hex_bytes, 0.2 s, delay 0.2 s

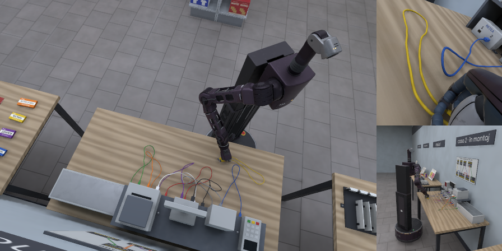R 341 1411 441, 13 99 3, 29 -1 -96, 0, tips 14 33 91, 16 43 92, 6 38 52, -8 35 48, -18 35 43. Base. Camera 2210, 5 90 43, 100 -6 0

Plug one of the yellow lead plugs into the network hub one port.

800800800800800800FEE800800800800800800800800800800800800800800800800800800
